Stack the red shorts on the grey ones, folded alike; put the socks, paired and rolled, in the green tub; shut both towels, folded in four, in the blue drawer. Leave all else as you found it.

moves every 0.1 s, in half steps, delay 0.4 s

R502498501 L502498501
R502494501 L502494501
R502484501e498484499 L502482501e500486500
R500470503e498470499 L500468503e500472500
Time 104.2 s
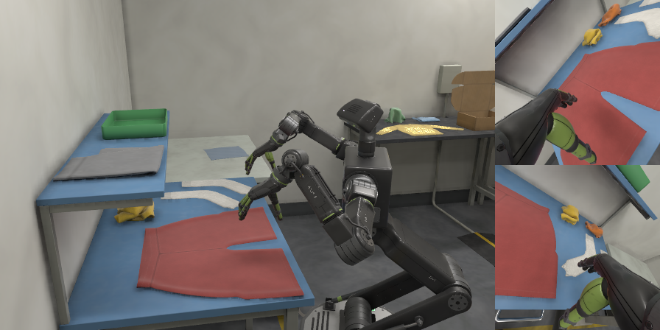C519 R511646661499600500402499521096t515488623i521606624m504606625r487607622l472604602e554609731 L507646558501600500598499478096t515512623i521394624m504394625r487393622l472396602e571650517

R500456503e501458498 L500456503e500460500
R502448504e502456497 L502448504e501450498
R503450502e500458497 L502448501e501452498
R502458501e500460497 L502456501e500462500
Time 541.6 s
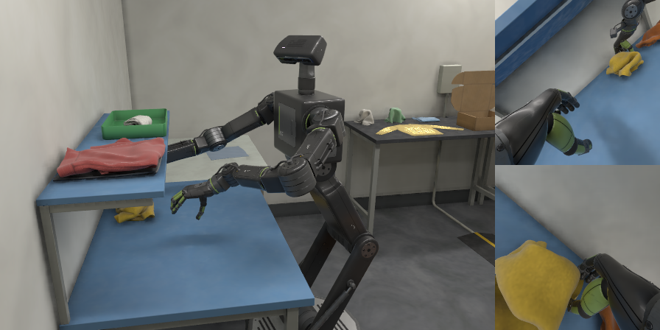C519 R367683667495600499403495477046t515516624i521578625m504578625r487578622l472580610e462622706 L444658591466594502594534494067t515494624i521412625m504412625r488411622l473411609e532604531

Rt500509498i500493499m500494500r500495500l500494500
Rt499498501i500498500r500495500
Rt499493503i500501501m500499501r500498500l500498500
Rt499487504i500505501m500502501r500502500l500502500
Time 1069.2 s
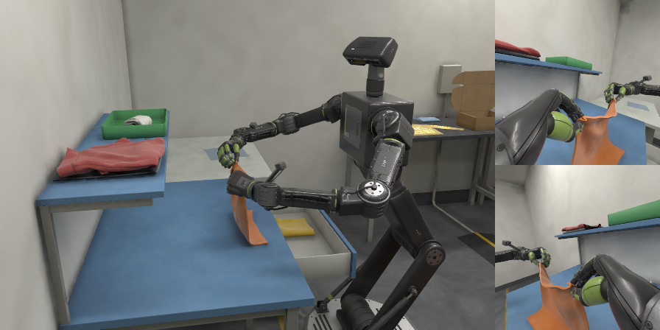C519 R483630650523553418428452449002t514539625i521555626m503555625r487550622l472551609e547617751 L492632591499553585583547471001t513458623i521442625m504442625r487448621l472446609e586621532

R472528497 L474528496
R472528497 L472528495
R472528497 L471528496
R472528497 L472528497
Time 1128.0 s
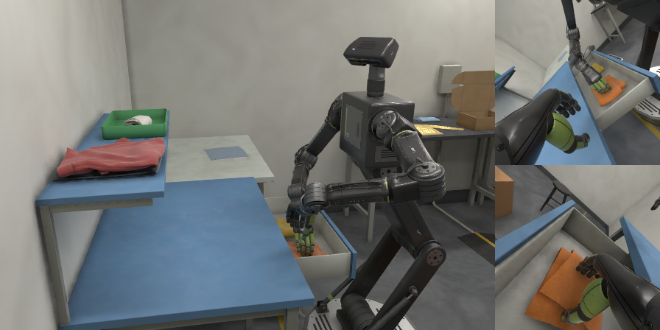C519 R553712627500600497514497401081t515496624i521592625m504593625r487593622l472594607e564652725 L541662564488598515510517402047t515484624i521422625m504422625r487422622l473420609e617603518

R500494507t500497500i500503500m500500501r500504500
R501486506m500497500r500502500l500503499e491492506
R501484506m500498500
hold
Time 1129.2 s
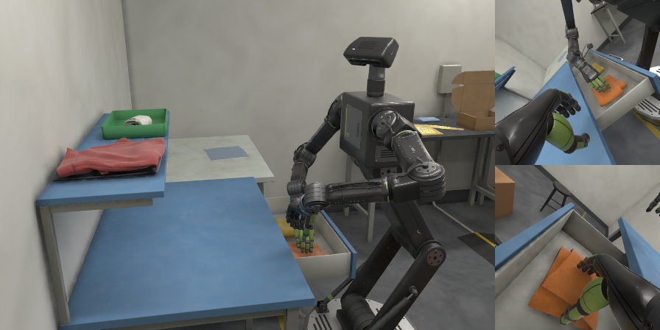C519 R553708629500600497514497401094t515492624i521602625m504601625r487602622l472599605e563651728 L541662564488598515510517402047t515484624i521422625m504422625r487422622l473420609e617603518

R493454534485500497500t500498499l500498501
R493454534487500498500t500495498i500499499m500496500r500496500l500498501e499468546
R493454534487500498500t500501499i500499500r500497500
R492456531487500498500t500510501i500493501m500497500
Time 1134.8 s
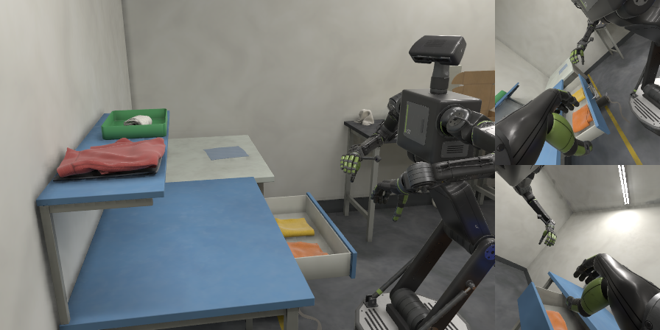C519 R606655675470557424480418447039t515519624i521574625m504574625r488575622l473577609e673633777 L610644564488597522516524404073t515497624i521409625m504409625r487409622l473408608e687590526

hold
hold
hold
hold
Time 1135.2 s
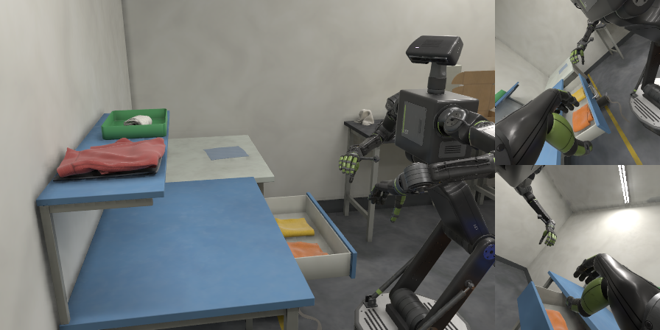C519 R605655675470557424480418447039t515519624i521574625m504574625r488575622l473577609e673633777 L609645564489597522516524404073t515497624i521409625m504409625r487409622l473408608e687589526

R499504502 L499504502
R502518501e500518500 L502516501e500518500
R502534501e500536500 L502532501e500534500
R502546501e501546498 L500544503e500544500
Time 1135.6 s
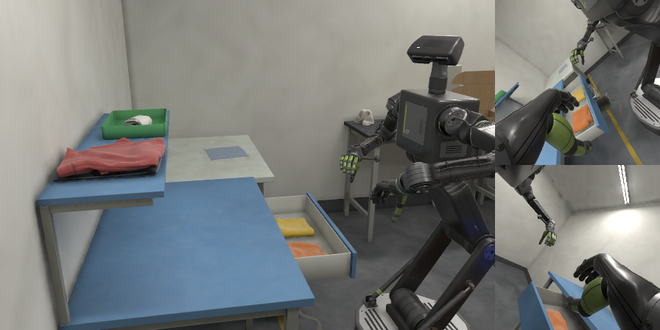C519 R605655675470557424480418447039t515519624i521574625m504574625r488575622l473577609e674633777 L609645564489597522516524404073t515497624i521409625m504409625r487409622l473408608e687589526

R500548503e502546497 L500548503e500544500
R499546502e501544498 L502546501e500544500
R500540500e500542500 L500540500e500542500
R500540500e499540502 L499540502e500542500
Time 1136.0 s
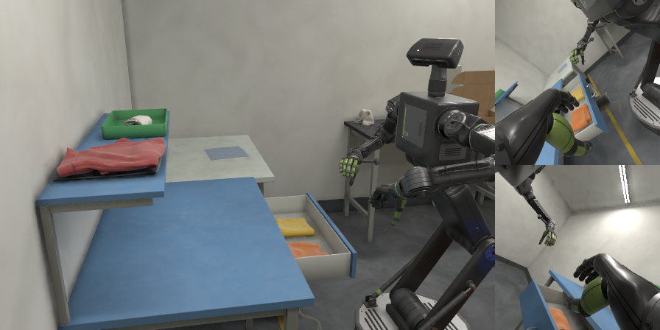C519 R605660675470557424480418447039t515519624i521574625m504574625r488575622l473577609e674637777 L609649564489597522516524404073t515497624i521409625m504409625r487409622l473408608e687593526

R500538503e499538502 L499538502e500540500
R500534503e499536502 L499534502e500538500
R500524500e496532505 L499522502e503534500
R499510502
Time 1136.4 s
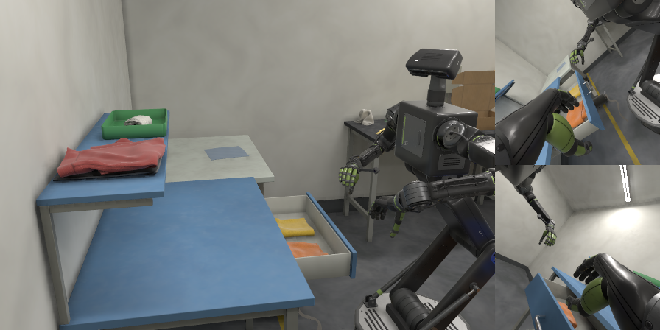C519 R605670675470557424480418447039t515519624i521574625m504574625r488575622l473577609e674647776 L609660564489597522516524404073t515497624i521409625m504409625r487409622l473408608e687603526

hold
hold
hold
hold
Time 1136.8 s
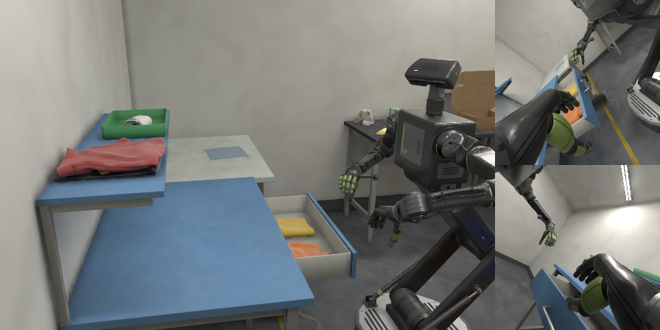C519 R605677675470557424480418447039t515519624i521574625m504574625r488575622l473577609e674655777 L609667564488597522516524404073t515497624i521409625m504409625r487409622l473408608e687611526

R502502494500512500500
R503504490500526500500t500501500i500499500m500499500l500499500
R507506487500530500500
R507508487500530500500r500499500
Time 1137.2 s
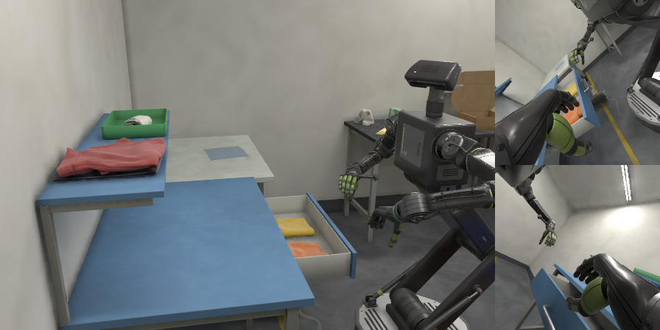C519 R605677675470557424480418447039t515519624i521574625m504574625r488575622l473577609e674655777 L609667564488597522516524404073t515497624i521409625m504409625r487409622l473408608e687611526

R504512488501530498500
R504514488501530498500t500501500m500499500
R502516487500530500500
R503518485500530500500i500499500l500499500
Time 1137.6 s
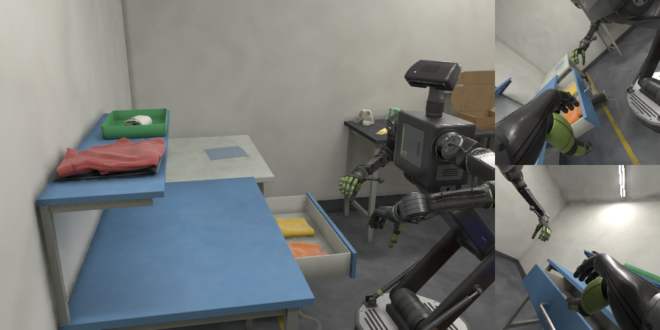C519 R605678673461557428473418450039t515520624i521573625m504574625r488575622l473576609e682659773 L609667564489597522516524404073t515497624i521409625m504409625r487409622l473408608e687611526

R503520485501528498500
R502522484501528498500t500501500r500499500
R502524484500530500500
R502524484500530500500
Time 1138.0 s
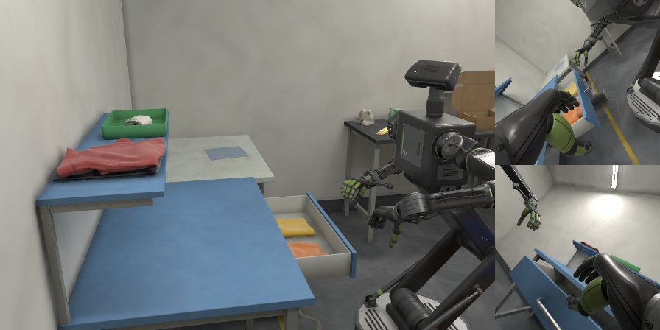C519 R606681671446558439462418457037t515521624i521573625m504573625r488574622l473576609e697665760 L609667564488597522516524404073t515497624i521409625m504409625r487409622l473408608e687611526

R500524483500530500500t499500500
R499522484500528500500
R499514492500516500500e519486432
Re498504506
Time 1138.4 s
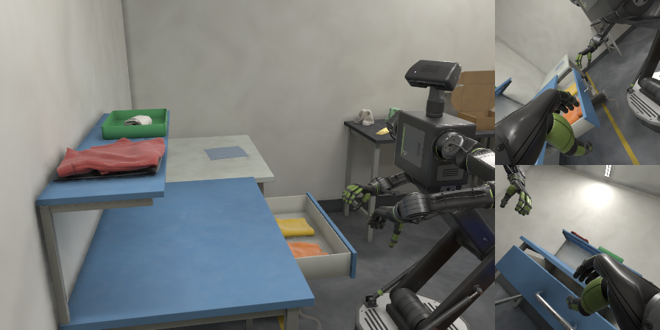C519 R606686668434558453452419466036t515521624i521572625m504573625r488573622l472575609e713668737 L609667564488597522516524404073t515497624i521409625m504409625r487409622l473408608e687611526

Re492510531
Re492508529
Re492506524
R498500499e492506521
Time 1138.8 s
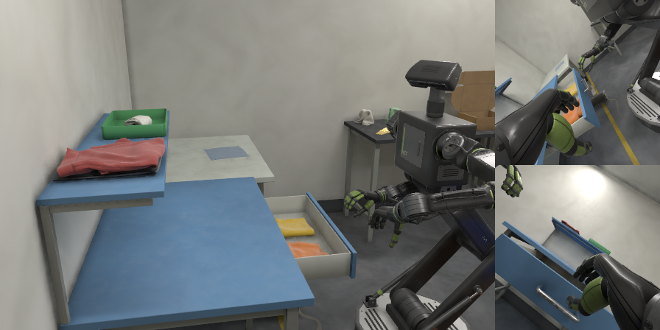C519 R606691664425558468446419477035t515522624i521572625m504572625r488573622l472575609e722664712 L610667563488597522516524404073t515497624i521409625m504409625r487409622l473408608e687612526

R497500500501502498500e492506521
Re492504521
R499500502
Re492506519
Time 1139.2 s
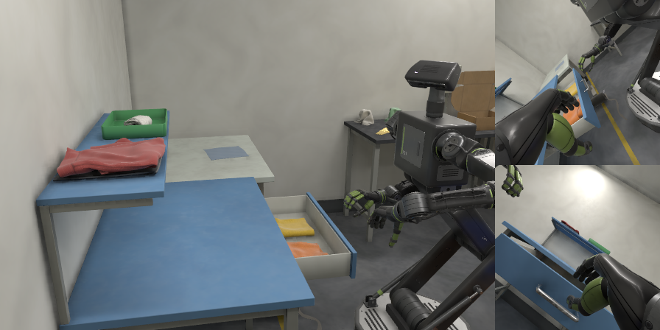C519 R606691665425558468446419477035t515522624i521572625m504572625r488573622l472575609e721666718 L609667564488597522516524404073t515497624i521409625m504409625r487409622l473408608e687612526

hold
Re488506523
Re486506527
Re486506527
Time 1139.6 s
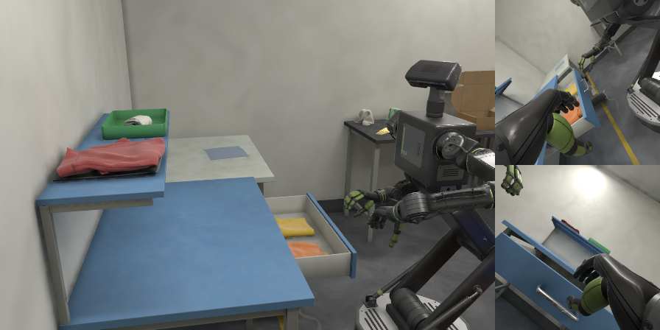C519 R606691665425559469446419477035t515522624i521572625m504572625r488573622l472575609e719666722 L609667564488597522516524404073t515497624i521409625m504409625r487409622l473408608e687611526

Re485506524 L499500502
Re483506527
Re479508532
Re473508537
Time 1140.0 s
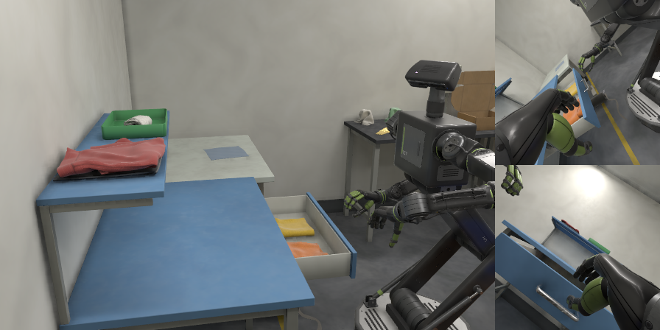C519 R606691665425559469446419477035t515522624i521572625m504572625r488573622l472575609e716668728 L609667564488597522516524404073t515497624i521409625m504409625r487409622l473408608e687612526

Re465510541
R498500503e458510548
R496506499500504500500m500499500l500499500e462512532
R493518490500512497500e484516484
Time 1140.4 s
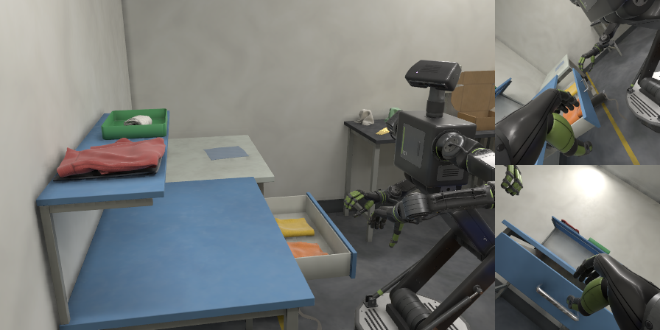C519 R606691664425559469446419477035t515522624i521572625m504572625r488573622l472575609e712669734 L610667564488597522516524404073t515497624i521409625m504409625r487409622l473408608e687612526

R488532479501520496500t500501500i500499500r500499500
R480538473501524498500
R472540475501524498500t500502500m500499500l500499500
R467542481501522496500t500501500r500499500
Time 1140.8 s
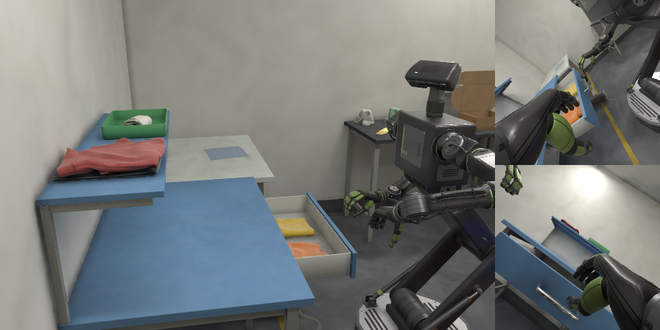C519 R606691664425559470446419478035t515522624i521572625m504572625r488573622l472575609e704672743 L610667564488597522516524404073t515497624i521409625m504409625r487409622l473408608e687611526

R462540488501516496500t500502500i500499500r500498500l500498500
R459534492501508498500t501510498i500494499m500497499
R465526497t500503500i500498500m500499500
R480514500t500499500
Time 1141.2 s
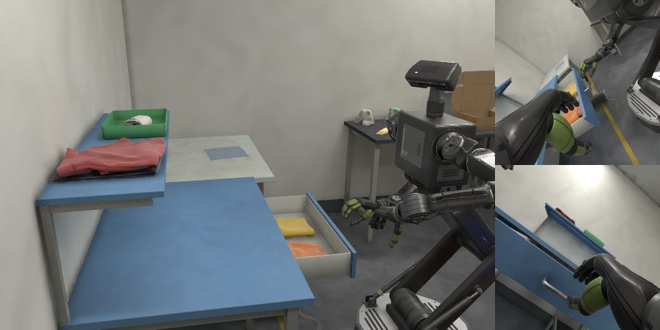C519 R603698660422560481442420485034t515522624i521571625m504572625r488572622l472574609e704677729 L610667563488597522516524404073t515497624i521409625m504409625r487409622l473408608e687611526

hold
Ri500501500
hold
hold
